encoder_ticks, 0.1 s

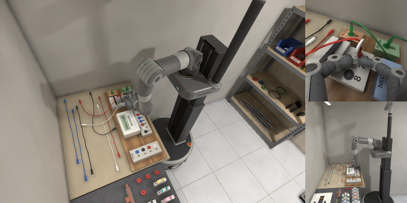R joints -23 71 -9 124 -119 67 -93, 458 -164 929, 32 -84 -44, -93 -37 4, 11, tips 0 -18 158, 30 125 156, 0 16 160, -30 126 156. Torso joints 962. Base. Camera 697 679 1952, -34 -55 -76, -91 40 11
1787,2854,1950,3464,694,2809,995,11,0,-18,158,30,125,156,0,16,160,-30,126,156,962,0,0,2048

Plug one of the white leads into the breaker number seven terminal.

1786,2847,1945,3457,723,2806,947,22,0,-24,158,30,125,157,0,20,160,-30,125,157,962,0,0,2048
